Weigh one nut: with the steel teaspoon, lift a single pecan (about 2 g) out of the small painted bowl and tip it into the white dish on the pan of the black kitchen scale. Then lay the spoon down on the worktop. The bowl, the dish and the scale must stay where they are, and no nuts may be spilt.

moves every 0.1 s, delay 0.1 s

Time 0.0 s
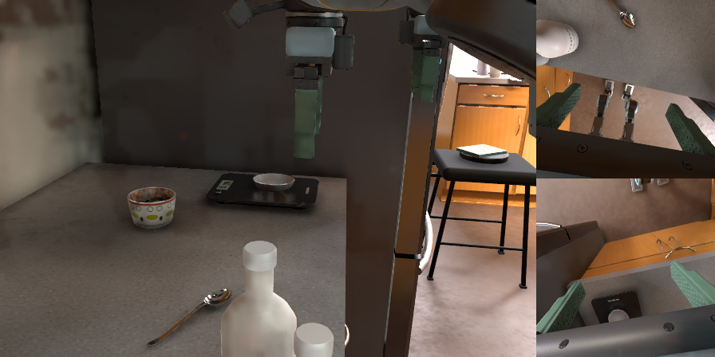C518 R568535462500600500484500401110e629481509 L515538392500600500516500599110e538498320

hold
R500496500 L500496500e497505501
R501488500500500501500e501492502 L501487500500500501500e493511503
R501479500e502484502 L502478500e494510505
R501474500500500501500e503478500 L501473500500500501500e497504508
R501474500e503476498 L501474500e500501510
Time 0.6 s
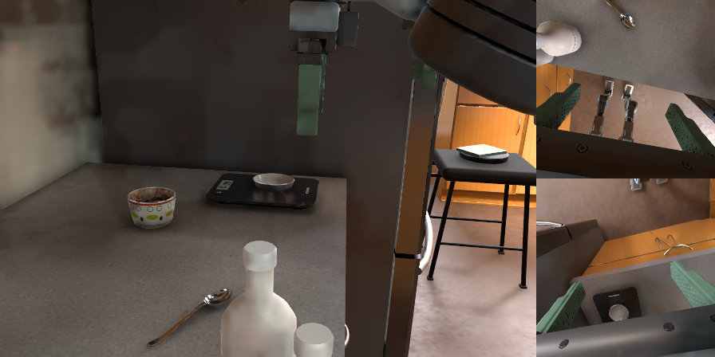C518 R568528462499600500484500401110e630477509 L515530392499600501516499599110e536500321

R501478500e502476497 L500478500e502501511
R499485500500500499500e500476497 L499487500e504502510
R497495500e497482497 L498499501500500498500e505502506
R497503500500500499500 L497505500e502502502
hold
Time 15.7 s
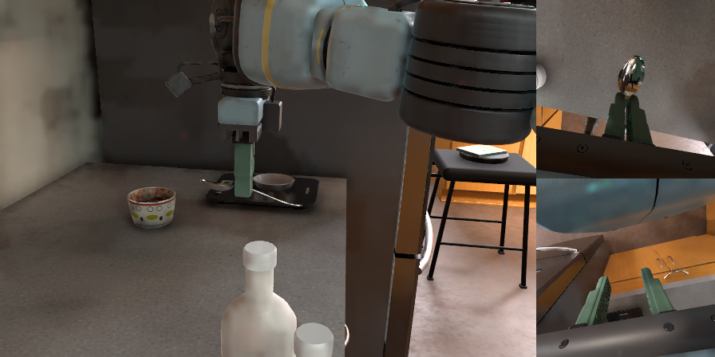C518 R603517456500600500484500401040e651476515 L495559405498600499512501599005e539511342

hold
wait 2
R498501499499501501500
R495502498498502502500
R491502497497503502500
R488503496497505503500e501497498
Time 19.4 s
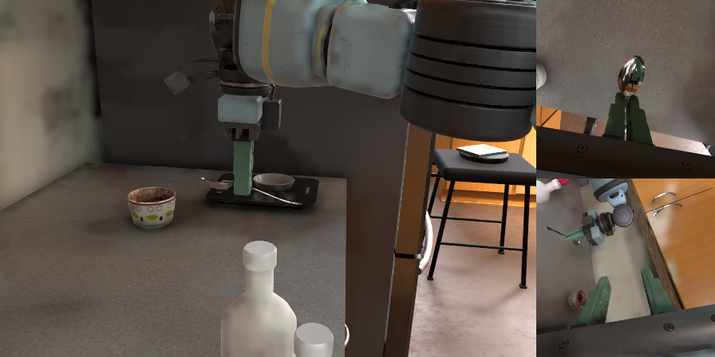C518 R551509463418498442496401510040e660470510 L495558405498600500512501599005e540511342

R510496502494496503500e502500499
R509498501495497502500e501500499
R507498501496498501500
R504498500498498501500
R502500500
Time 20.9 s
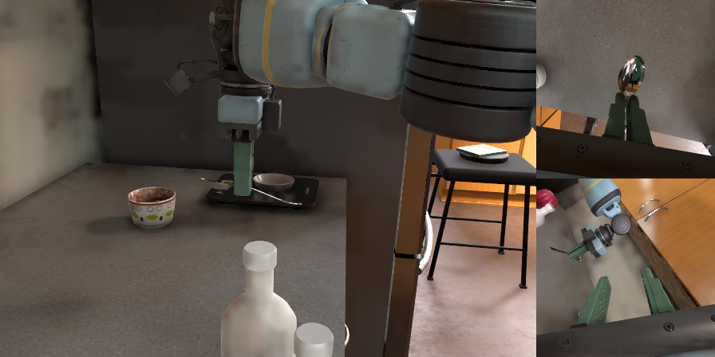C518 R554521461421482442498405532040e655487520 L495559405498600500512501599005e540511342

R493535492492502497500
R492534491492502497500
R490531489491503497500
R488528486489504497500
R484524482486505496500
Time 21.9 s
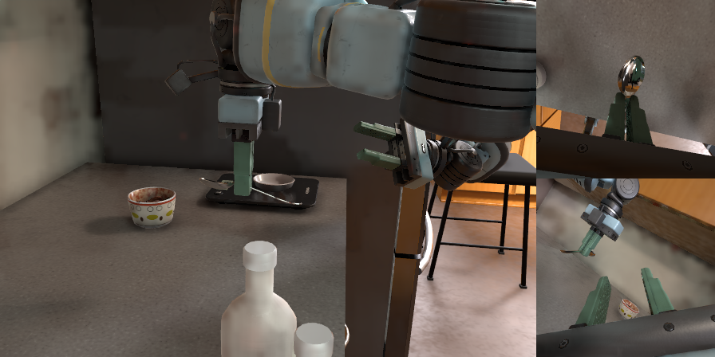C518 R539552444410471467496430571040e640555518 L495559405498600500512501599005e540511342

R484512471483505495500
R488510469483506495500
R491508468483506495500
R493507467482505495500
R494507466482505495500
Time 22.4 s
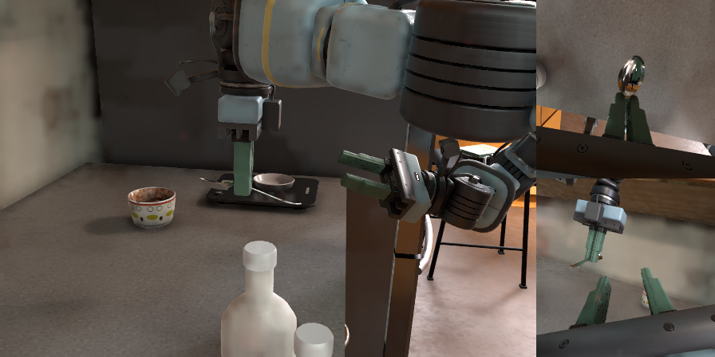C518 R531558427405471486500457590040e631582495 L495559405498600500512501599005e540511342

R494507466483506495500
R493506466483506495500
R493506467484505495500
R491504472486504496500
R487503479489504497500
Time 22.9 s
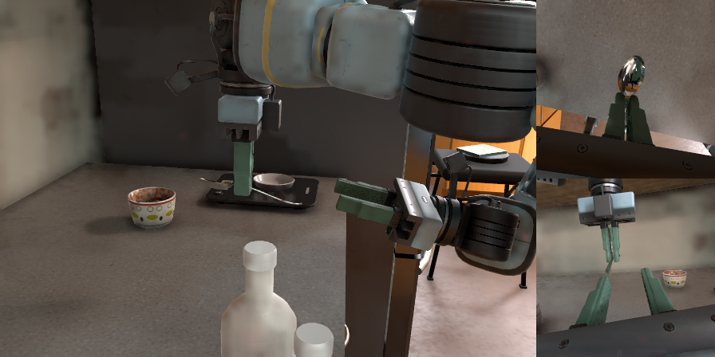C518 R527562409403478506508489599040e625597464 L495559405498600500512501599005e540511342

R483500487493502498500
R480498494496501499500
R479497499
R481497502499500500500e484496499
R487498502
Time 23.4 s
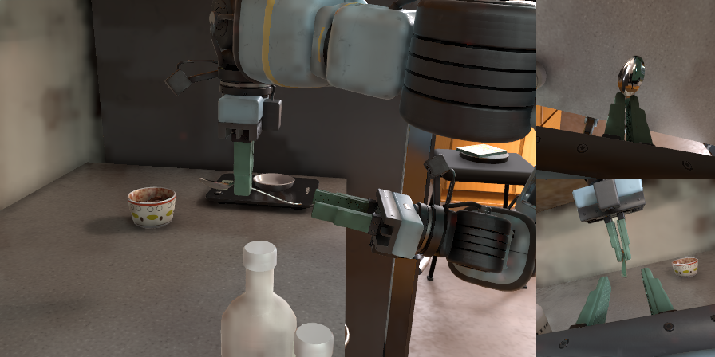C518 R517562402402482512512501599040e618597451 L495559405498600500512501599005e540511342

R491498501
hold
hold
hold
R498501501500500500480
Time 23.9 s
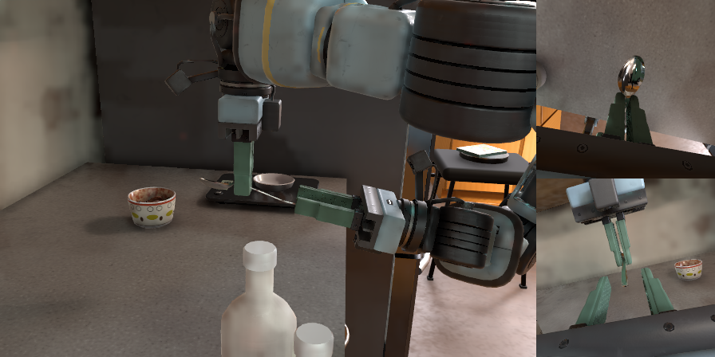C518 R513561403402482512512501599040e614596451 L495559405498600500512501599005e539511342

R494500501
R490500501
R488500500
R487499501501500500500
R486498501501500501500
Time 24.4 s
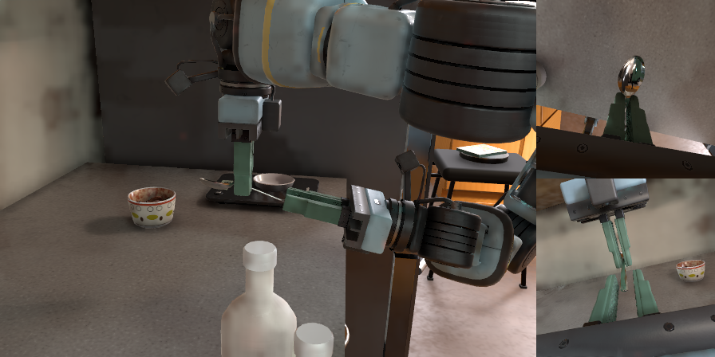C518 R509561403402482512512501599020e612595450 L495559405498600500512501599005e539511342

R487498501
R489498501
R493499501
R496500500
R498500500
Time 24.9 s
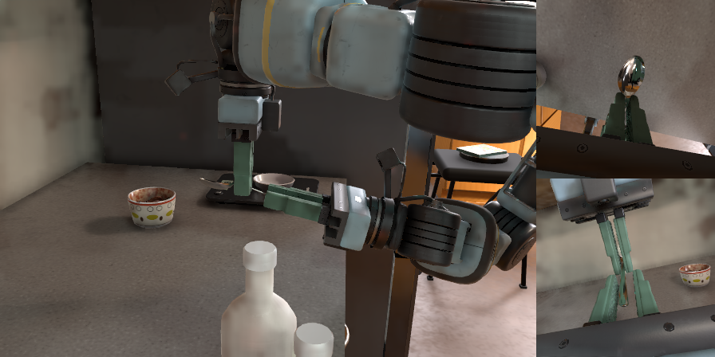C518 R503560404403481512512501599020e607594450 L495559405498600500512501599005e539511342

hold
hold
R500500500500500500480
hold
hold
hold
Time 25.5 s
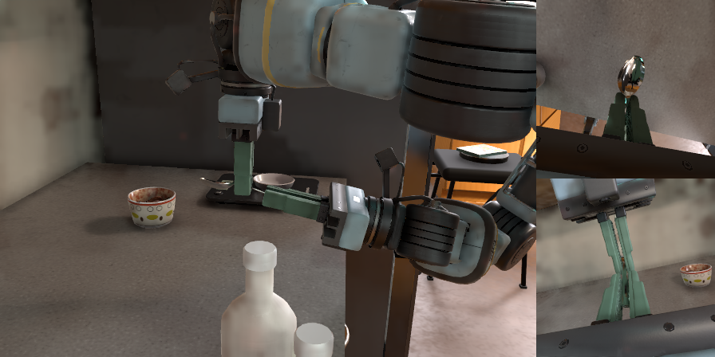C518 R502560404403481512512501599009e607593450 L495559405498600500512500599005e539511342

hold
hold
L499500499500499500525
hold
L500500499
hold
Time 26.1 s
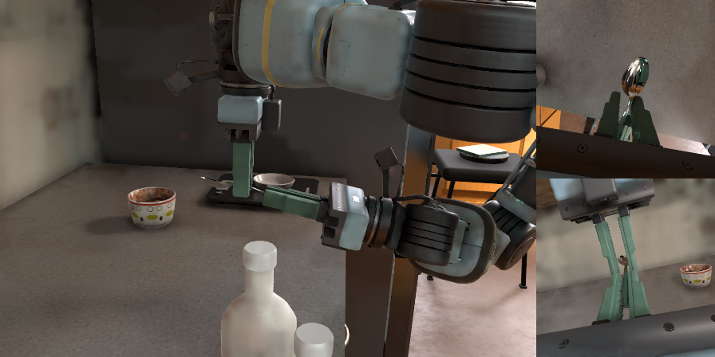C518 R502560404403481512512500599008e607593450 L495559405498600500512500599023e539511342

hold
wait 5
L500497500
L500493500
L500487499
L500480497
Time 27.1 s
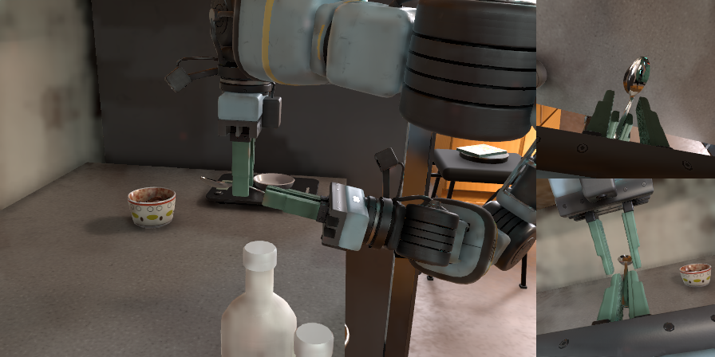C518 R502560404403481512512501599008e607593450 L495558405498600500512500599030e540510342

R498500502500500499500 L501477491
R495500505500500498500 L503479483500500501500e497486478
R490500510499501495500 L504481474500500503500
R484501516498502492500 L505484467500500503500
R479501521497503489500 L506486463500500503500
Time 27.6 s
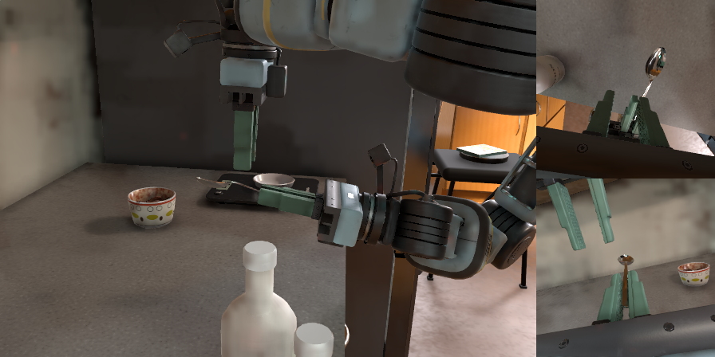C518 R500560406402485513513501599008e605593450 L496546398495600500512501599030e538504333

R475503526497503486500 L506487462501500503500
R472503526497503485500 L506486463501500503500
R471502524497503485500 L506486463500500503500e505493461
R469501519497504484500 L505487465500500503500e507492464
R467500515496504483500 L505489467500500503500
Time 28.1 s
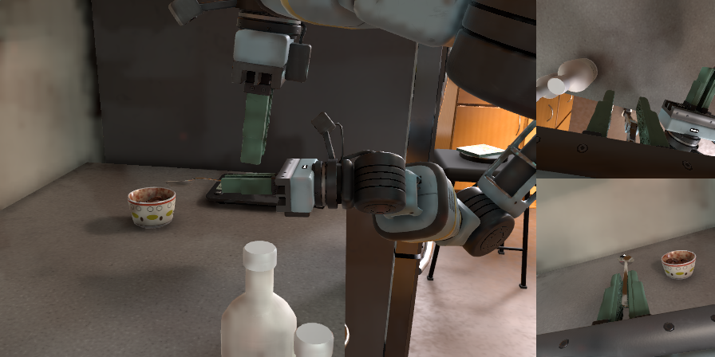C518 R486562420402511519519502598008e595587452 L499538377488599501512500599030e538501309

R465500511496504482500 L504490472500500502500
R465500509496503482500 L503494481500500501500
R465499508496503483500 L501497490
R465499508496504483500 L500499496
R468498507496504483500 L500499499500500500500
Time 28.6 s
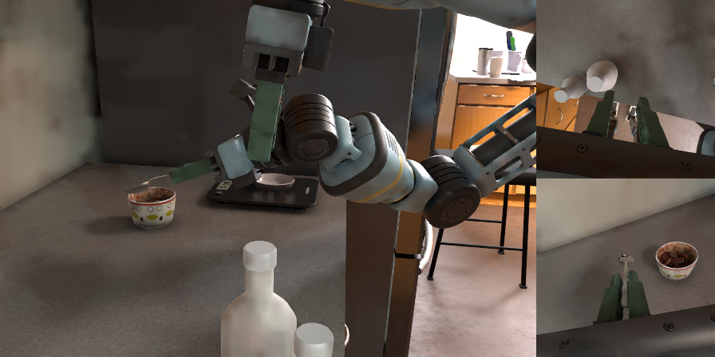C518 R468562426412540524527502596008e575570447 L501534365485599502512500599030e541500296

R473498505497503485500
R479499504498502489500
R486499503498502493500
R492500502499501496500
R497500501
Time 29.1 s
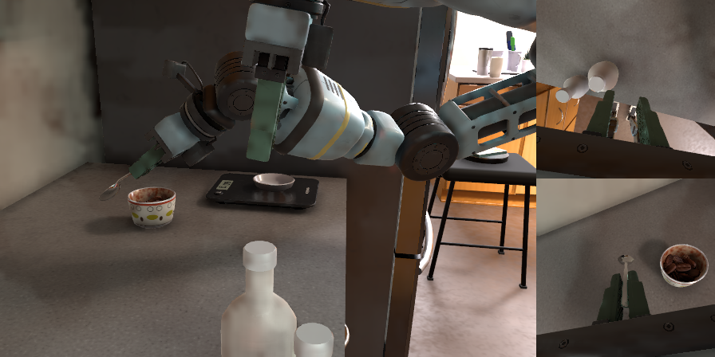C518 R453561430428565525533500594008e562548440 L501533364485599502512500599030e541499296

hold
hold
hold
R502501505
R504501511
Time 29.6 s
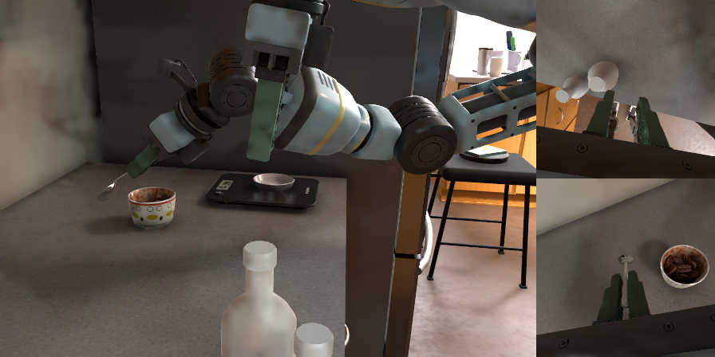C518 R452561430429566525533500594008e562546439 L501533364485599502512500599030e541500296

R506503519
R507503524
R506503520499500500500
R504501514
R503501507500500500500
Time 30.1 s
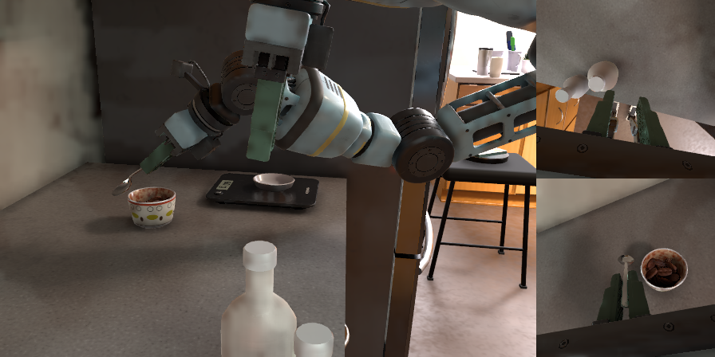C518 R455562439429566525533500594008e564552446 L501534364485599502512500599030e541500296

hold
hold
hold
R502500502501500499500
R506500505503499497500
R512499508505499495500
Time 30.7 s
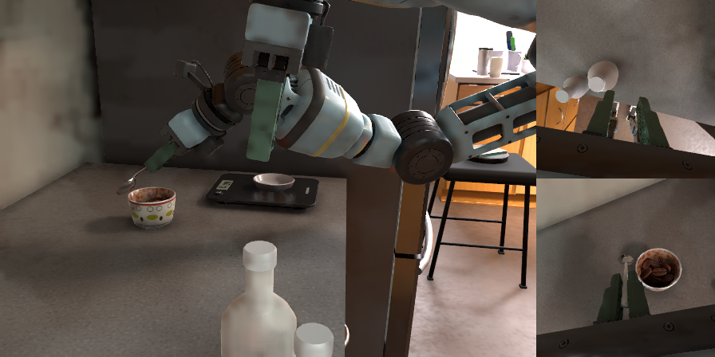C518 R457563442429566525533499594008e565553448 L501534364485599502512500599030e541500296

R516499511507499494500
R517500512507498493500e503505506
R517502512506498492500
R514503510504498491500
R510505508501499491500
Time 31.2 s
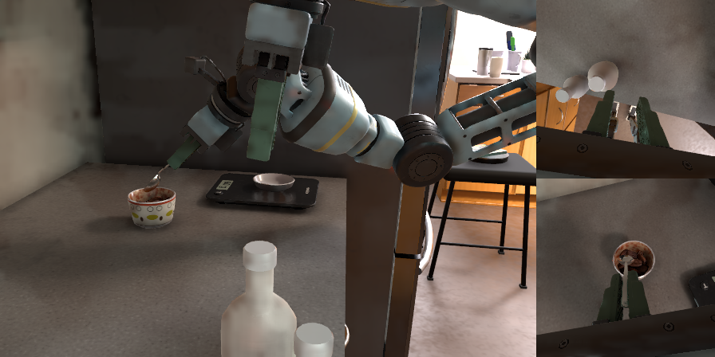C518 R465562447437571531529485595008e566556451 L501533364485599502512500599030e541499296

R505505505499499491500
R500506504497499490500
R497507502496500491500
R497507501496500494500
R498507501498500497500
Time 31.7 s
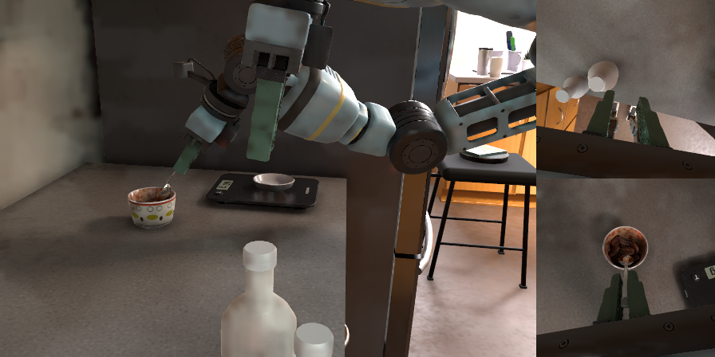C518 R467566450450582528525483595008e563550452 L501533364485599502512500599030e541499296

R499507501
R500508500502500503500
R501509500504500506500
R502510501505500509500
R501510501505500511500
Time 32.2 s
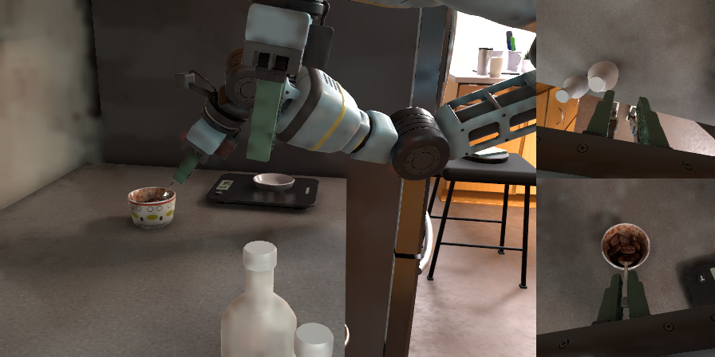C518 R467570450448581528525482595008e565553452 L501534364485599502512500599030e541499296

R500511500506500511500
R500510500506501510500
R499509501505501510500
R498508502505500509500
R497507503505500508500
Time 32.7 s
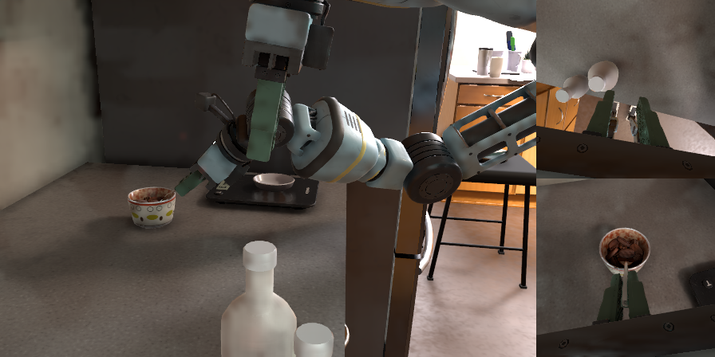C518 R467576450432564537530477593008e572564455 L501534364485599502512500599030e541499296

R495504503504500507500
R495503502504500507500
R496502502504500507500
R497501502504500508500
R497499502504500509500
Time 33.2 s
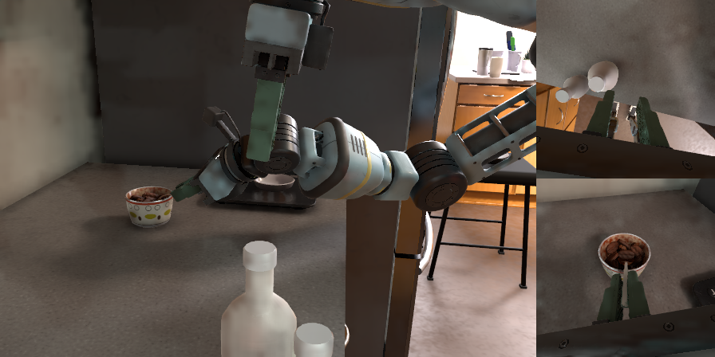C518 R465578451425552541532474591008e575568456 L501534364485599502512500599030e541499296

R499499501505500510500
R502499499506500511500
R505499497507500512500
R506497497507501513500
R506495497506500512500
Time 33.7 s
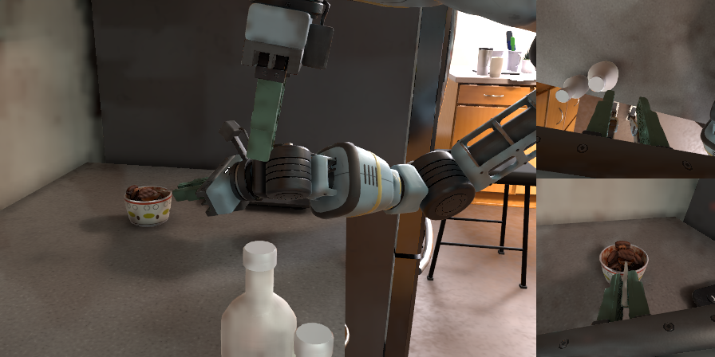C518 R466577451416529546538471588008e580573458 L501533364485599502512500599030e541499296

R505493496506500511500
R504492497506500510500
R503492497505500509500
R502491499504500509500
R502491499504500507500
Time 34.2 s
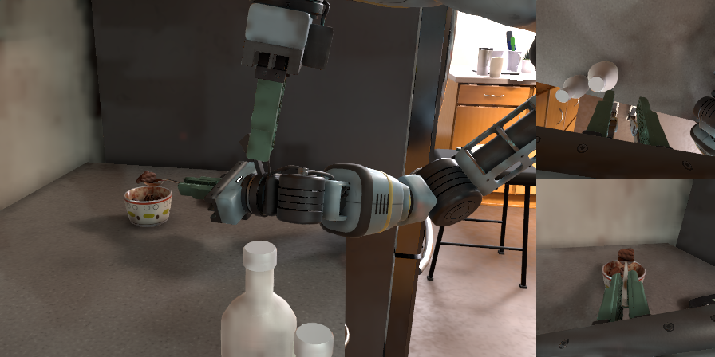C518 R468573449412507548544470585008e583577459 L501533364485599502512500599030e541499296

R502493500503500505500
R501495500502500504500
hold
hold
hold
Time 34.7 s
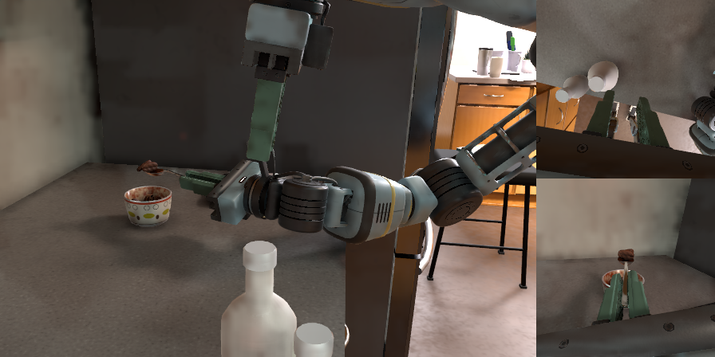C518 R468570449412498548546470584008e584577459 L501533364485599502512500599030e541499296

hold
hold
hold
R500501500499501499500
R500502499498501497500
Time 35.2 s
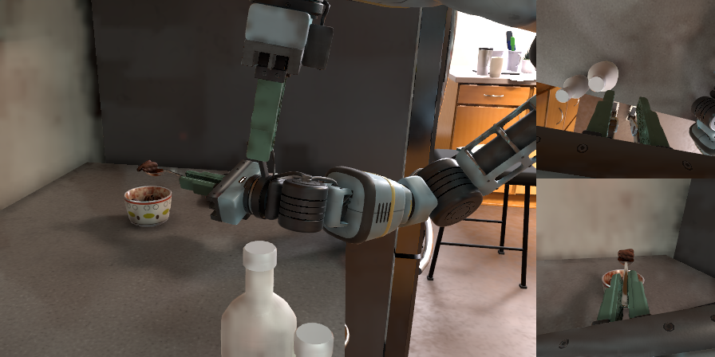C518 R468570449412499548546470584008e584577459 L501533364485599502512500599030e541499296

R500505499498500495500
R501507499497500494500
R501508498496500493500e501502494
R501508497496500493500
R501508498496500493500
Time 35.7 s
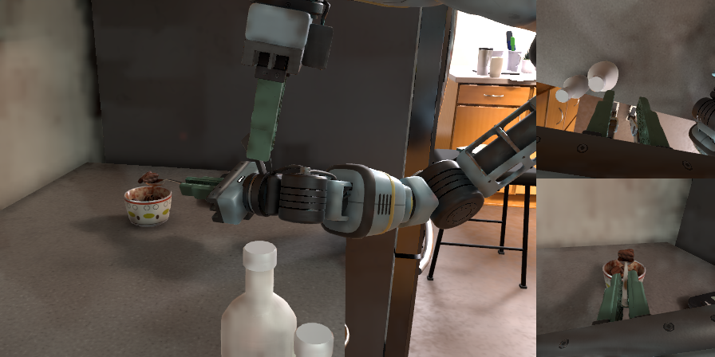C518 R469573449413509548544470585008e584577458 L501533364485599502512500599030e541499296

R500507499496500492500
R500503499496500492500
R499499499496500492500
R499497500496500492500
R499496500495500493500
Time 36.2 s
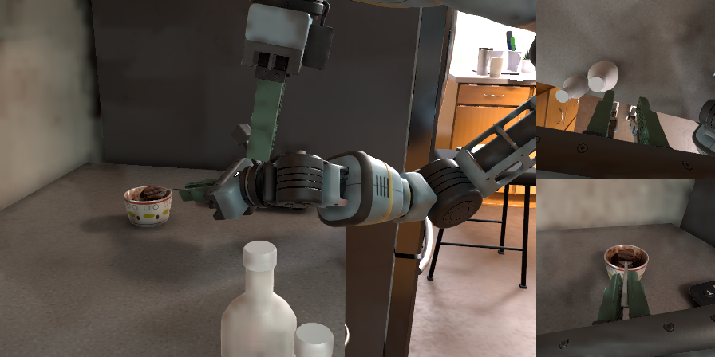C518 R469575448416527547539471587008e582576456 L501533364485599502512500599030e541499296

R499496501495500493500
R499496501496500493500
R499497500498500495500
R500499500499500496500
R500499500
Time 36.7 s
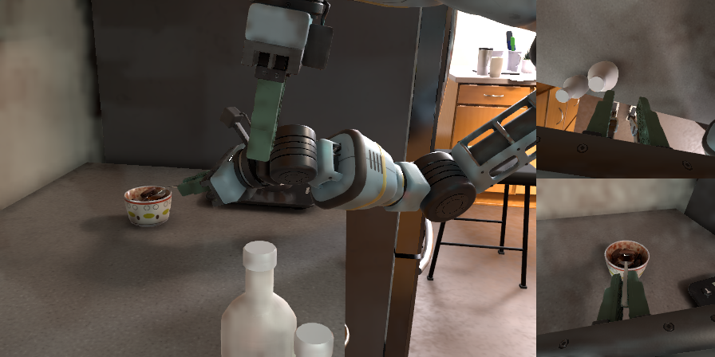C518 R468574448420540545536473589008e579573455 L501533364485599502512500599030e541499296

hold
hold
hold
hold
hold
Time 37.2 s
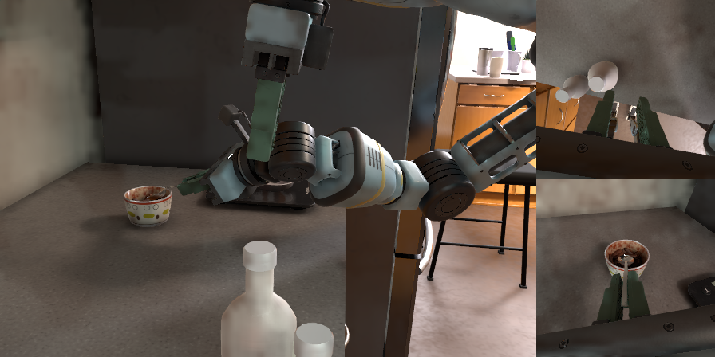C518 R468573448421541544536473589008e578572455 L501534364485599502512500599030e541499296

hold
hold
hold
R500497500499499498500
R501494500497499496500
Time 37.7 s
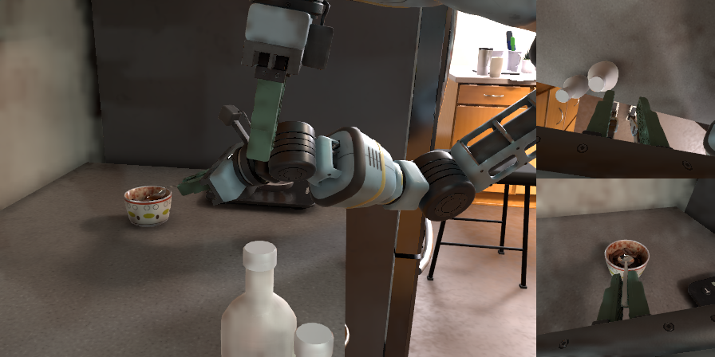C518 R468573448420541544536473589008e578572455 L501533364485599502512500599030e541499296

R501489500495500493500
R501487500494500489500
R500484499494500488500
R501485499494500489500
R501488499495499491500
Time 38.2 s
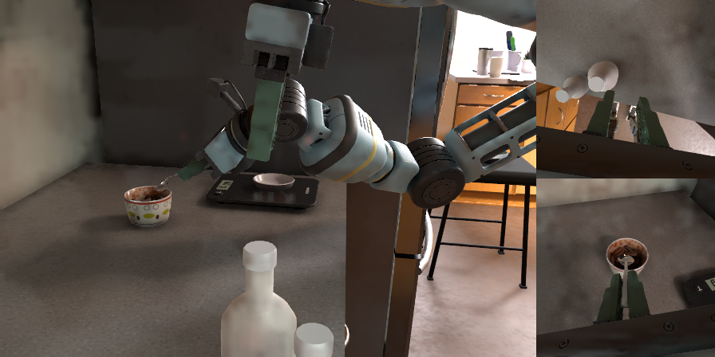C518 R468566448429559539531476592008e573566454 L501533364485599502512500599030e541499296

R501492499496499494500
R501496499
hold
hold
hold
R499500500500502499500
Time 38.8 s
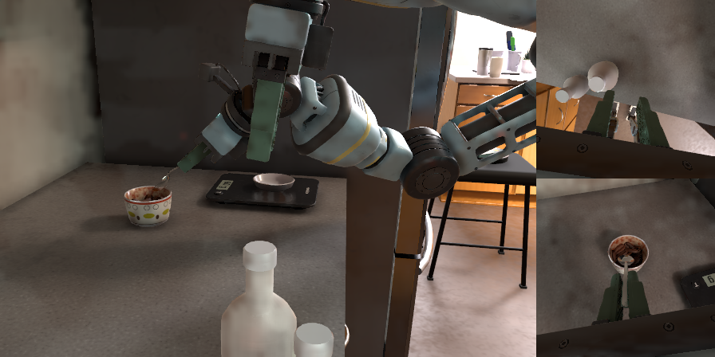C518 R469563447433566535528479593008e570562453 L501534364485599502512500599030e541499296

R497500499500505498500
R495499497499508497500
R495499496498511497500
R495499496497512497500
R495499495498512496500
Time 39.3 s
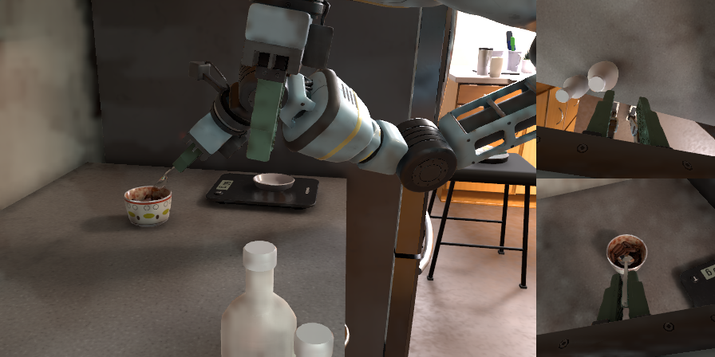C518 R467563447440569542539479590008e566556448 L501533364485599502512500599030e541499296

R496499496499509497500
R498499497499506499500
hold
R500499500
hold
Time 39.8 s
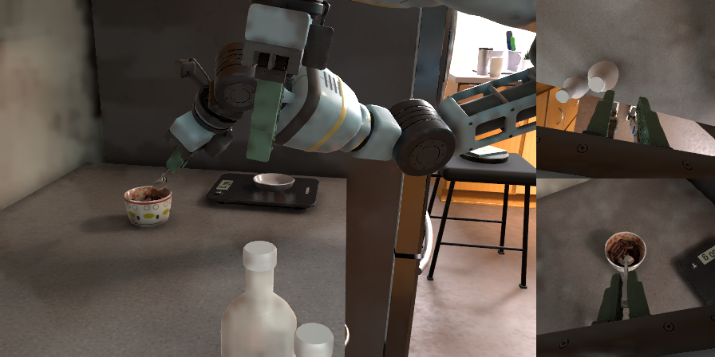C518 R465563445450572548551479584008e562548442 L501534364485599502512500599030e541499296

hold
R499501501498500498500
R498502502497500496500
R496503503495500494500
R495505505493500493500
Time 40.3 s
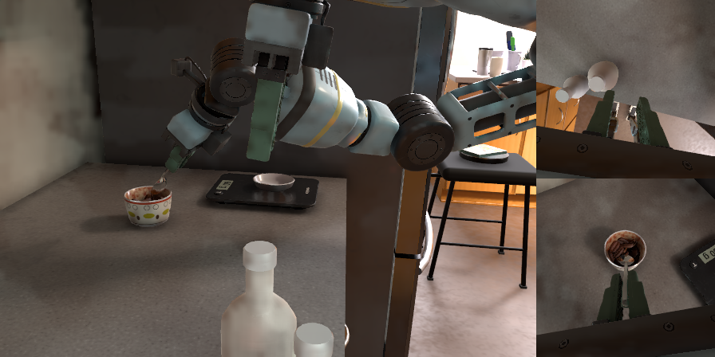C518 R465563446452575546550480584008e561546442 L501533364485599502512500599030e541499296

R495504505492500493500
R496505504493500493500
R497505503494500494500
R497506502496500496500
R498507501499500499500
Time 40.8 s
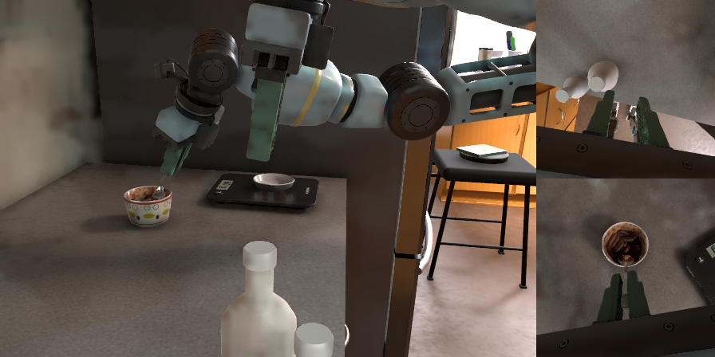C518 R462566449463586535548485586008e558533441 L501533364485599502512500599030e541499296

R500508500502500503500
R501509500506500506500
R502510500508500508500
R502510499509500509500
R501510500509500510500
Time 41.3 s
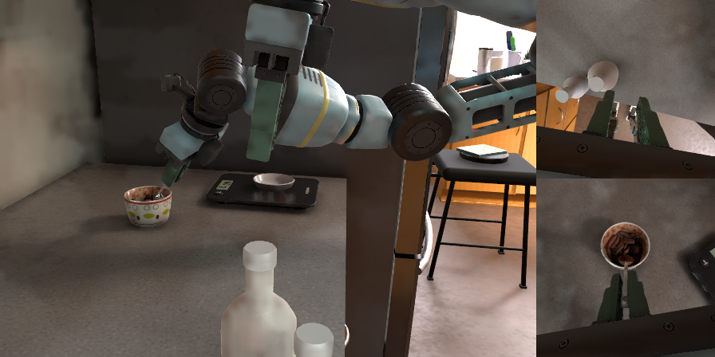C518 R463571448456579543549482585008e560541441 L501534364485599502512500599030e541499296

R500510500509500509500
R499510501508500508500
R498509502507500508500
R498508503507500508500
R497506503506500506500
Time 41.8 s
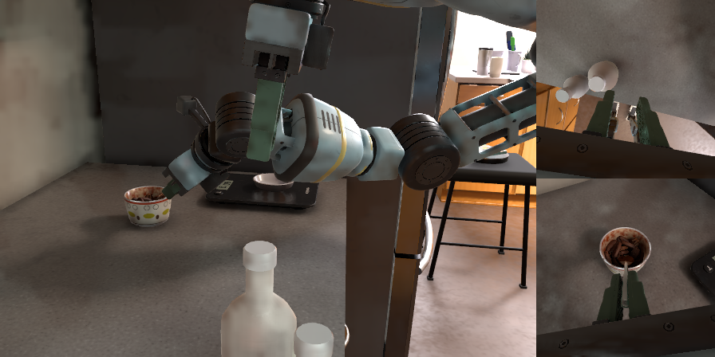C518 R462576448443563554552477582008e565554443 L501533364485599502512500599030e541499296

R496503503505500505500
R496502504505501506500
R497502504506500506500
R498501503506500506500
R498499502507501507500
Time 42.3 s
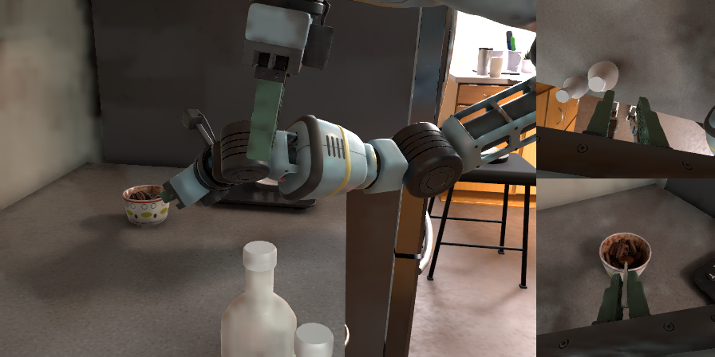C518 R461577450437550560555474579008e567558444 L501533364485599502512500599030e541499296

R500499500508500509500
R503499497509500510500
R504499497509500510500
R504496495509500510500
R504495495509500509500
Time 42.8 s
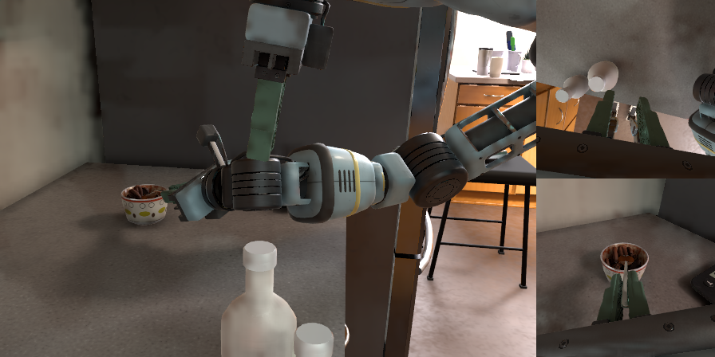C518 R462577449431528566560472575008e570562444 L501533364485599502512500599030e541499296

R504493496508500508500
R503492497508501508500
R503491498508501508500
R502491498506500507500
R502492498505500505500
